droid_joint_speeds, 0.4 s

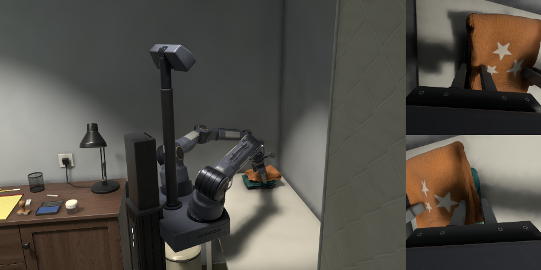R joints -29 89 17 37 -53 53 81, 636 184 828, 37 7 -93, -39 -90 -22, 30. L joints 32 77 52 37 -52 68 -26, 693 319 829, 20 -31 -93, -38 -90 22, 27. Torso joints 534. Base. Camera -636 -1397 1702, 46 84 -29, 87 -49 -3

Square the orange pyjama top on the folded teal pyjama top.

[0.03, -0.05, 0.00, 0.11, -0.01, -0.17, 0.08, 0.88, -0.01, 0.04, 0.04, -0.11, 0.08, 0.11, -0.05, 0.86, 0.000, 0.000, 0.000, 0.000]
